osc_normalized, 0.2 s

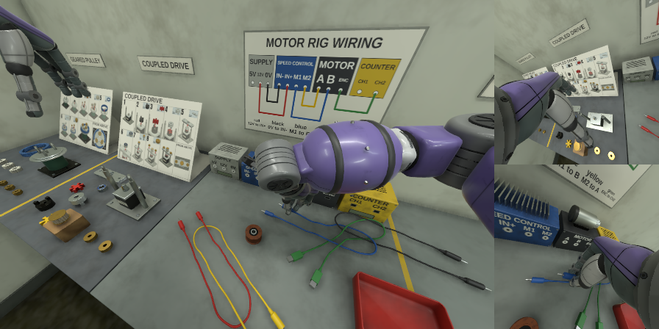R 455 -190 81, 1 1 -100, 44 -90 0, 6, tips 12 31 126, 24 50 126, 6 53 126, -10 41 57. L 542 251 363, 0 0 -100, -100 0 0, 96, tips 15 12 123, 21 -106 124, 4 -106 125, -13 -107 122. Base. Camera 183 -16 444, 79 -15 -59, -18 -98 0

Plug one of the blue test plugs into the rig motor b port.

[-0.163, -0.029, 0.073, 0.001, -0.002, -0.331, 1.00, 0.000, 0.000, 0.000, -0.002, -0.007, -0.006, 0.000, 0.000, 0.000, 0.000, 0.000, 0.000, 0.000, 0.000, 0.000, 0.000, 0.000, 0.000, -1.00, 0.000, 0.000, 0.000, 0.000, 0.000, 0.000, 0.000, 0.000, 0.000, 0.000, 0.000, 0.000, 0.000, 0.000, 0.000]
